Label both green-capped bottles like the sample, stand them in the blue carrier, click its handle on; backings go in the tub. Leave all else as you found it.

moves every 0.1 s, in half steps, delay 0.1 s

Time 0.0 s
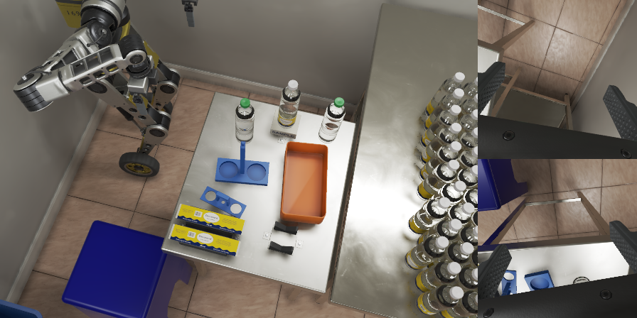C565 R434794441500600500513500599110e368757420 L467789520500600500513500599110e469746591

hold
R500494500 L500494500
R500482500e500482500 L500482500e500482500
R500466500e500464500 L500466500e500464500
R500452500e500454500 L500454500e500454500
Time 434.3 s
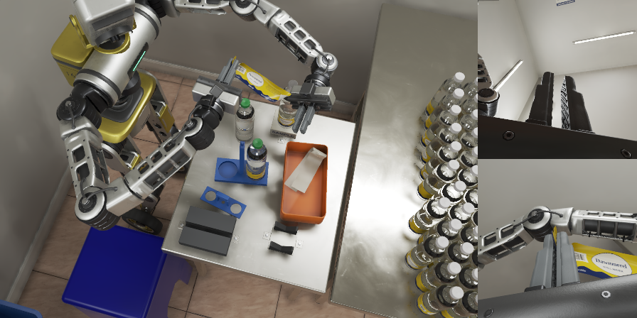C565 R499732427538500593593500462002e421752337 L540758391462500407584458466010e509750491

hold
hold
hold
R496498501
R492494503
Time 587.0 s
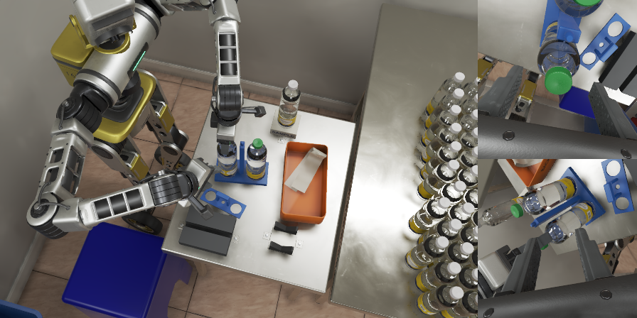C565 R486775367540580546449560438040e396753333 L493790404494600501490500401073e489723474

R505542509473488520500 L507436574
R505542509473490520500 L509452588
R503542508472490518500 L511468596502502498500
R503540508472490518500 L513480601501504496500e501474599
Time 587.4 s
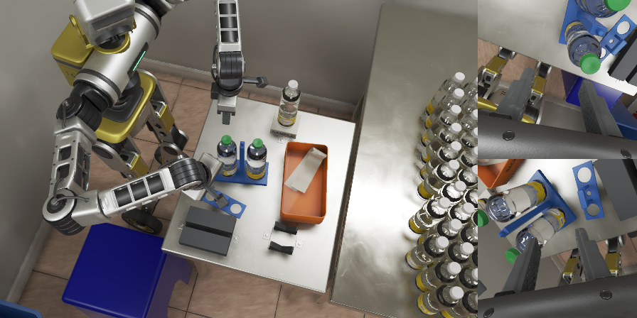C565 R488784369524592530448538424040e406749334 L495776418494600500490500401050e490715489

R505544509472490518500 L514488605499506496500e497480602
R505548509474490518500 L514490607499506496500
R504560512480492515500 L516488605
R502572514487496510500e534508509 L516488603501504496500
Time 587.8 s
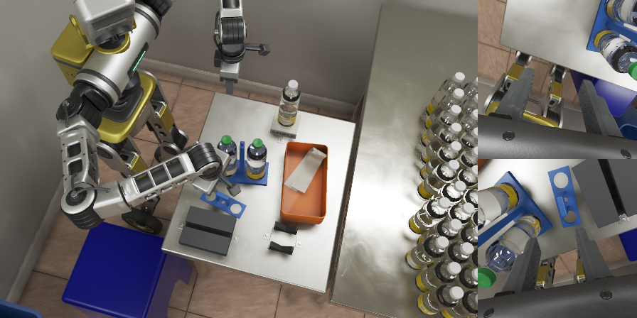C565 R489794371509599512451515414040e417746337 L497772440498600500486499401050e490711512

R502580516491496505500e529512508 L512490591501504496500
R502584516491496505500e529514508 L509494570
R504574514491496505500e529518508 L506496542502502500500
R503556510495498505500e523514507 L504498516
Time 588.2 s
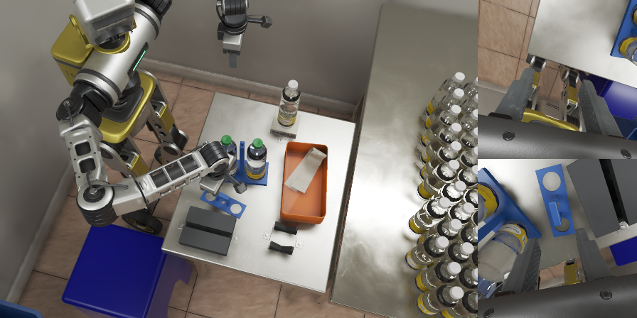C565 R489811374502600503453504412040e424749339 L500770460500600500484500401050e488713531

R501532504e513508504
R500512502498500500500e504502501 L500500498500500500500
Re502504500
L500500500
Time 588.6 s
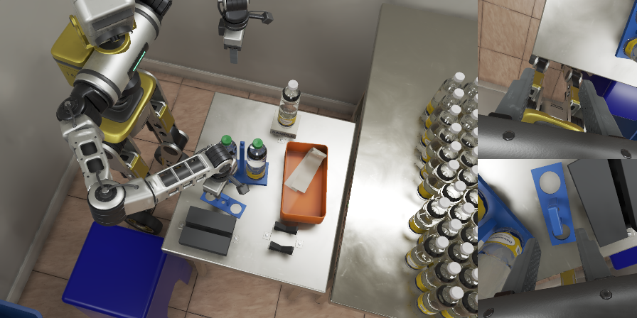C565 R489819375500600500454500411040e428751340 L500770462500600500483500401050e487714533

hold
hold
R500508500
R500520500
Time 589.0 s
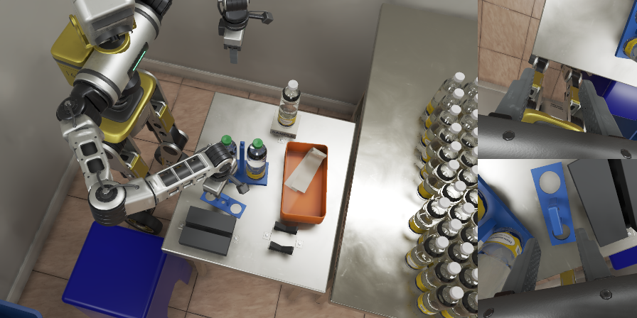C565 R489819375500600500454500411040e428751340 L500770462500600500483500401050e487714533

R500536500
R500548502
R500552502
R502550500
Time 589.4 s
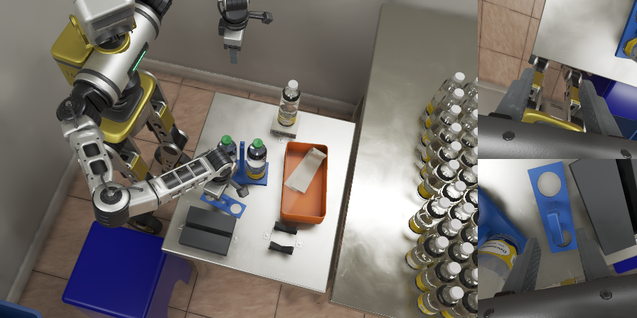C565 R489827376500600500454500411040e429754340 L500770462500600500483500401050e487714533

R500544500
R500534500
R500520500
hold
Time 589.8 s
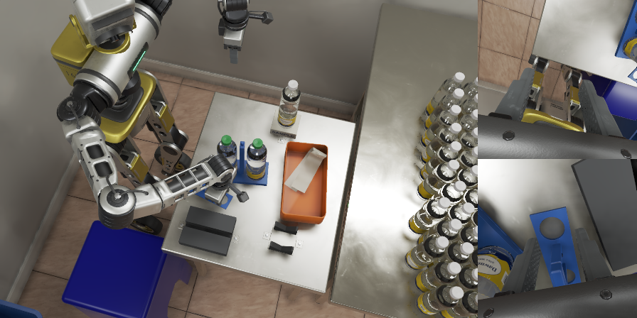C565 R490836375500600500454500411040e430759340 L500770462500600500483500401050e487714533

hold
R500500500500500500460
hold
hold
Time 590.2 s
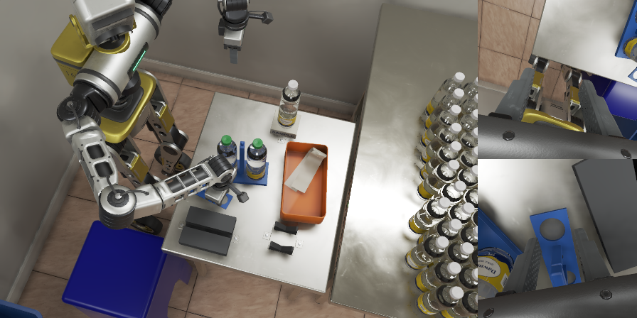C565 R490836376500600500454500411023e431759340 L500770462500600500483500401050e487714533

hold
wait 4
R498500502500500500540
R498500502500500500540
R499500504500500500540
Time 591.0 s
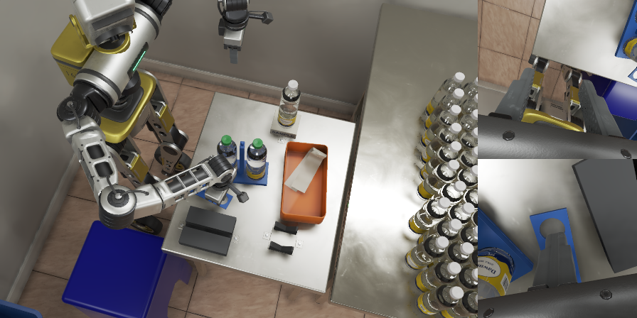C565 R489836376500600500454500411018e431759340 L500770462500600500483500401050e487714533

R497500507500500500511
R495500509
R492500511
R482500515
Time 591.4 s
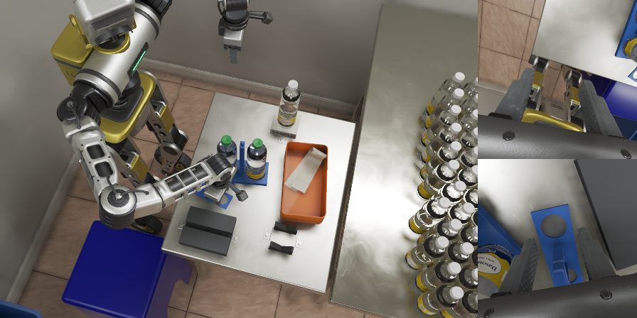C565 R489836377500600500454500411045e431759340 L500770462500600500483500401050e487714533

R472500516
R467500519e487494494
R465500522e487492494
R472498516e489494496
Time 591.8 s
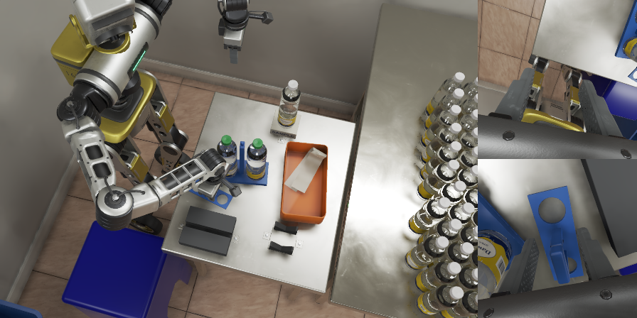C565 R482836381500600500454500411045e428758339 L500770462500600500483500401050e487713533

R479500511e491496497
R489500506
hold
hold
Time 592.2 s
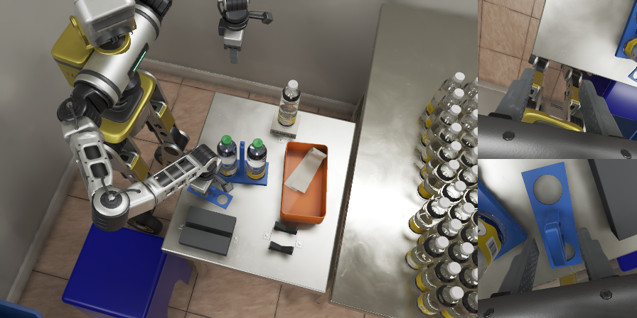C565 R479836383500600500454500411045e427758339 L500770462500600500483500401050e487714533

R500502500500500500460
R500502502500500500460
R500500502500500500464
hold
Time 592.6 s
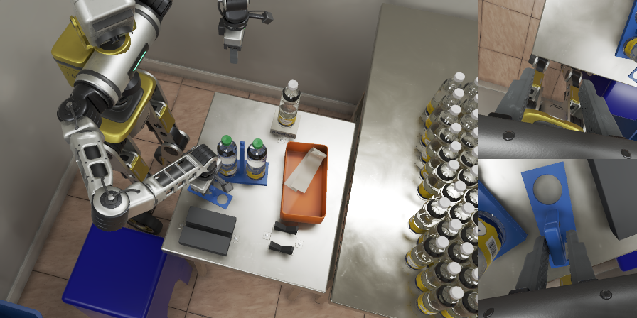C565 R479836383500600500454500411013e427758339 L500770462500600500483500401050e487714533

hold
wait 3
R500486498e498486498 Le502490502
R500470498
R500452498500498500500
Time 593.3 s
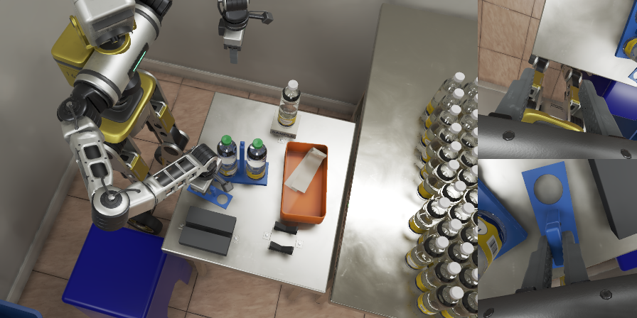C565 R479834383500600500454500411013e426755339 L500769462500600500483500401050e487713533

R500436498
R506416499500496500500
R508404501500492500500
R510398502500492500500
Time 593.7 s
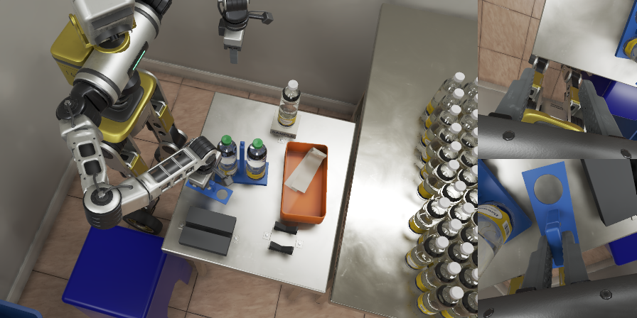C565 R479819383500600500456500410013e424749339 L500770462500600500483500401050e487713533

R512398502500492500500e498454510
R512398502500490502500e502454514
R512398502500490502500e502458514
R510398502500490500500e502462516
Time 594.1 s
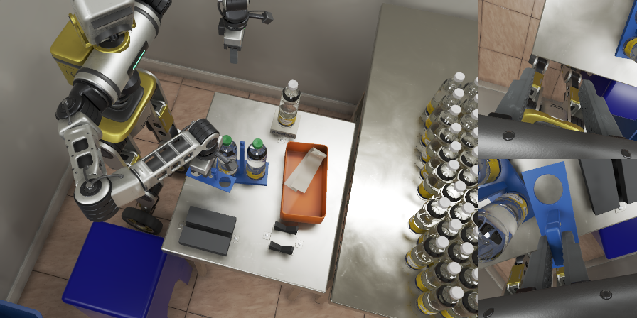C565 R482797383500600500463500407013e424740341 L500770462500600500483500401050e488713533

R512400502500490500500e507462519
R520416509500490500500e518466524
R530436522500488500500
R546466537500484500500
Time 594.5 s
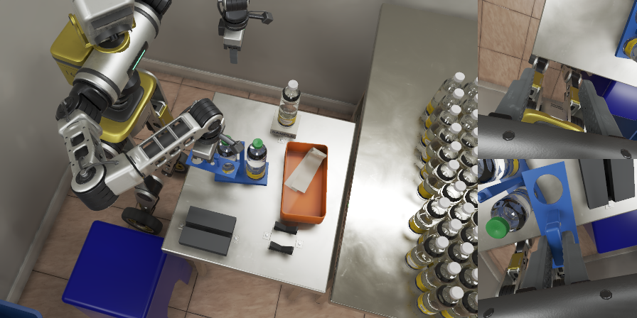C565 R485777385500600500470500405013e427732346 L500770462500600500483500401050e487713533

R558492550500482500500
R565506557500482500500
R563508555500482498500
R551506545500486498500
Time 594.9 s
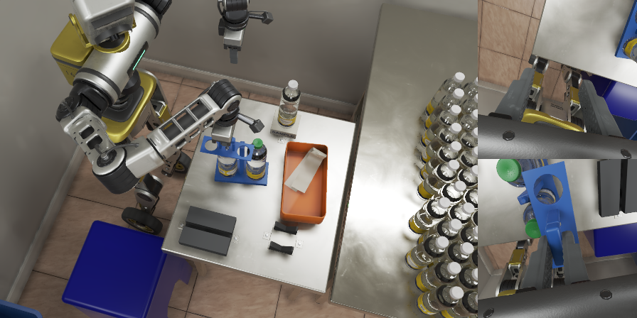C565 R498775396499600500483500401013e441731356 L500770462500600500483500401050e487713533

R535504531500490498500
R519502515500494500500
hold
R500500500
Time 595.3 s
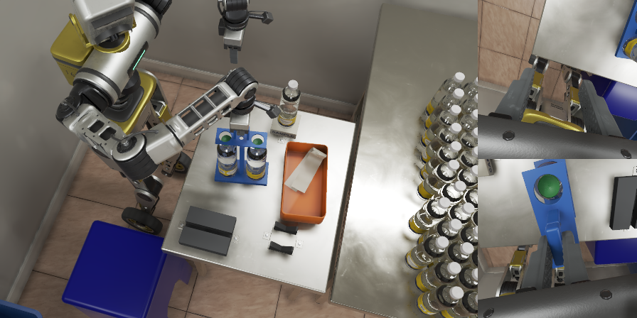C565 R504775402500600500490500401013e446731361 L500770462500600500483500401050e487713533

hold
R500502500
R500506500
R500514500500502500500
R500520500
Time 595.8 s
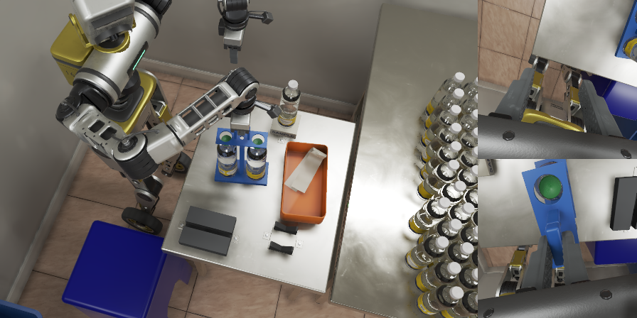C565 R504776402500600500490500401013e446731361 L500770462500600500483500401050e488713533

R500522500
R502522500
R502520500
R500516500
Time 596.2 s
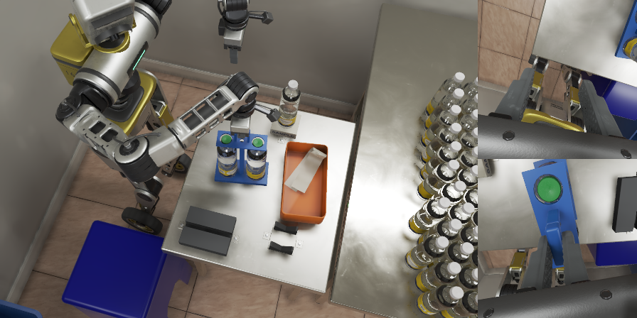C565 R505781402500600500489500401013e446733360 L500770462500600500483500401050e488713533

R500512500
R500506500
hold
hold
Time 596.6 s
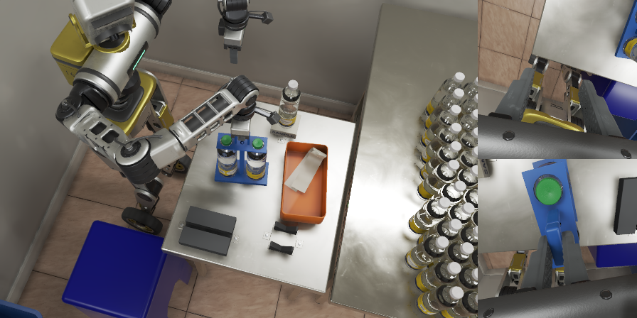C565 R505783402500600500489500401013e446735359 L500770462500600500483500401050e488713533

R500502500
R500506500
R500510500
R500512500
R500512500
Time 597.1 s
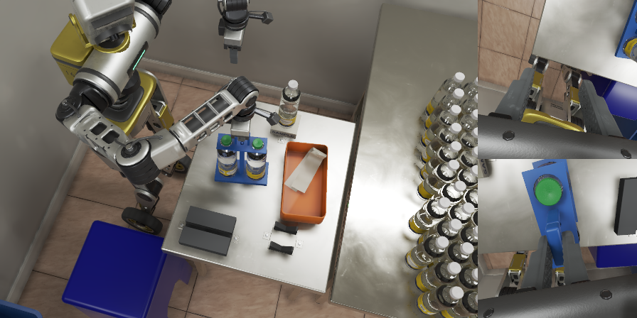C565 R505785402500600500489500401013e447735359 L500770462500600500483500401050e488713533

R500512500
R500518500
R500522500
R500524500
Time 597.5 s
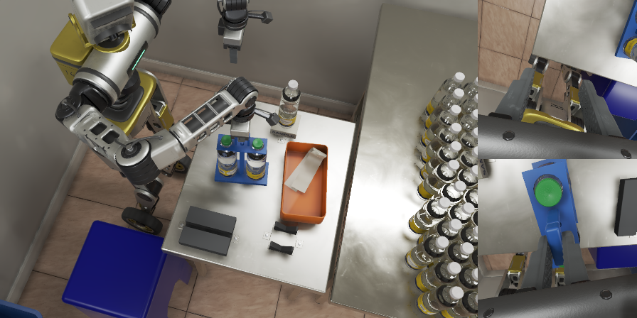C565 R505785402501600500489500401013e447736359 L500770462500600500483500401050e488713533

R500526500e500504498
hold
hold
hold
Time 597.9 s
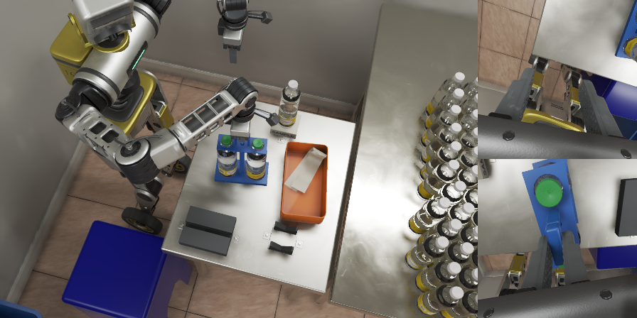C565 R505786402500600500489500401013e446735359 L500770462500600500483500401050e488713533

R500522500
R500518500
R500510500
R498502500
R498496500
R498494500
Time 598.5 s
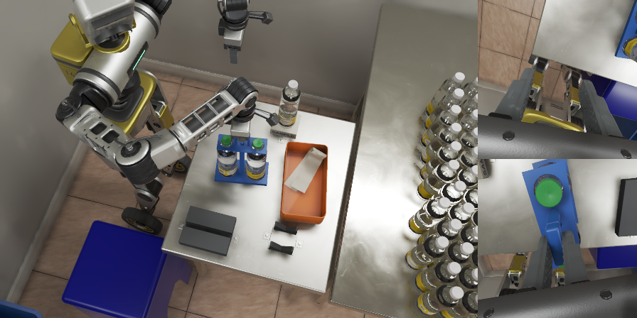C565 R505785402500600500489500401013e446735359 L500770462500600500483500401050e487713533

R498492500
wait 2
R500494500
R500496500
hold
R498498500500500500537
hold
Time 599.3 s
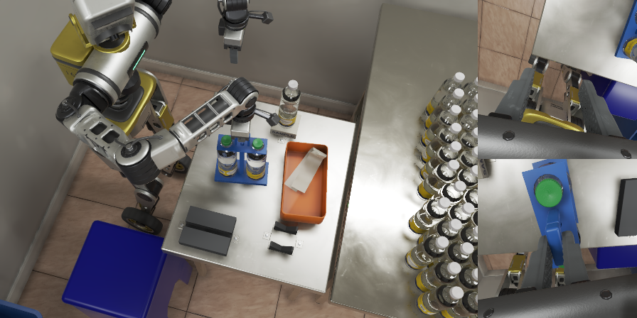C565 R505785402500600500489500401013e446735359 L500770462500600500483500401050e487713533

hold
hold
hold
hold
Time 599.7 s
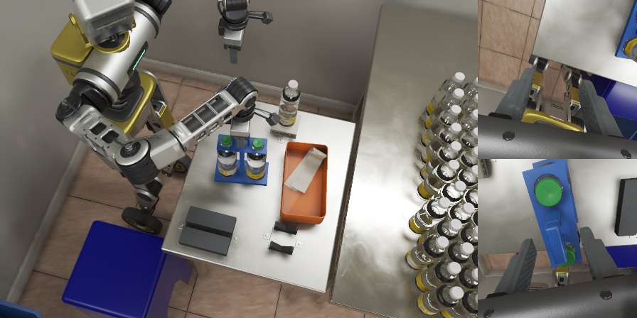C565 R505785402500600500489500401050e446735359 L500770462500600500483500401050e487713533

R500500500
R500486500
R500470500
R498450500
R494440501
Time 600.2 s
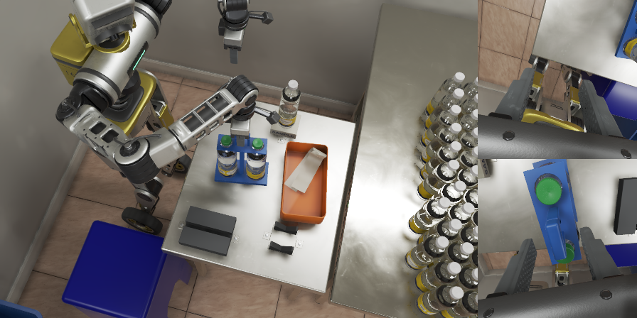C565 R505781402500600500489500401050e446732360 L500770462500600500483500401050e488713533

R476446502
R452462503
R432474502
R423482502
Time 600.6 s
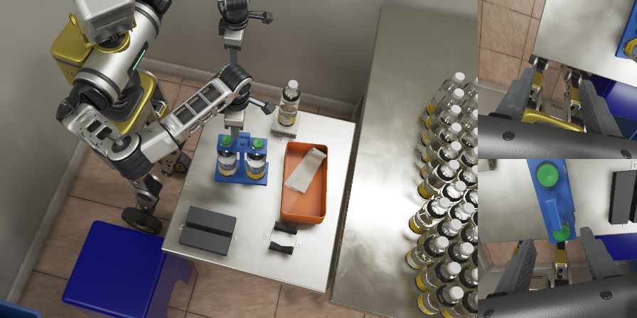C565 R499771402500600500489500401050e442729359 L500770462500600500483500401050e488713533

R436488502
R452492503
R476496502
R492498499
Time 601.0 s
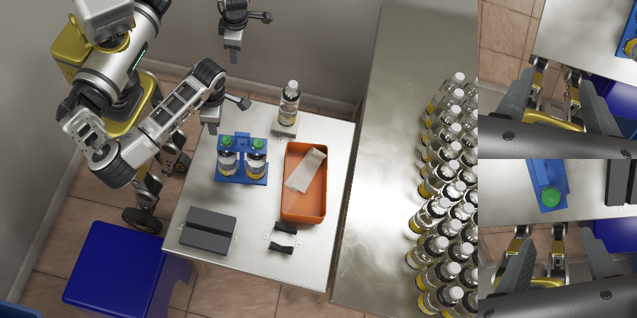C565 R486768403501600500489500401050e434727353 L500770462500600500483500401050e488713533

hold
hold
hold
hold
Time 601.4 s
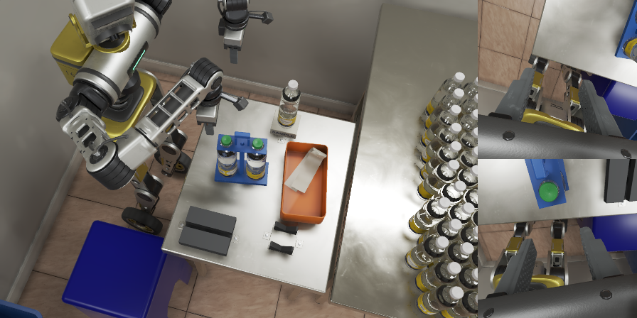C565 R484768402500600500489500401050e433727353 L500770462500600500483500401050e488713533

hold
hold
hold
hold
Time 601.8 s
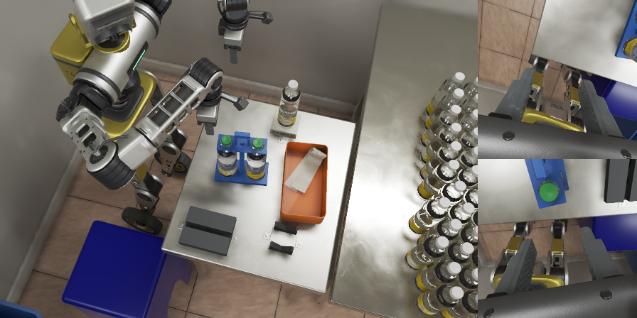C565 R485768402500600500489500401050e434727353 L500770462500600500483500401050e488713533

done
